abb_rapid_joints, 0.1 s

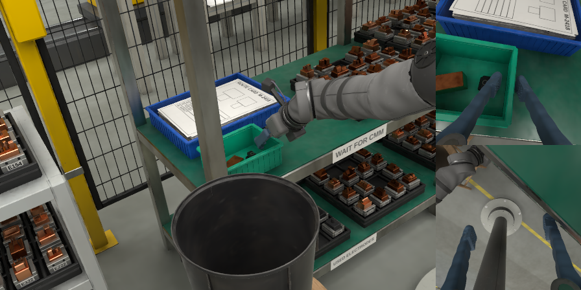R joints 107 19 -99 111 134 -97 97, 416 0 1025, 0 0 -100, 38 -93 0, 124. L joints 34 21 -64 58 37 -25 24, 654 110 595, 62 -33 -71, -47 -88 0, 26. Camera 215 961 1207, 48 -69 -54, -86 -50 -13
T_ROB_R: MoveAbsJ [107.4,18.7,-99.3,110.5,134.0,-97.3,96.9], vmax, fine, tool0;
T_ROB_R: g_MoveTo 124.0;
T_ROB_L: MoveAbsJ [34.2,20.8,-63.6,58.4,36.9,-24.8,24.1], vmax, fine, tool0;
T_ROB_L: g_MoveTo 25.9;

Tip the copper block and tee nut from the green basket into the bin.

T_ROB_L: g_MoveTo 0.0;
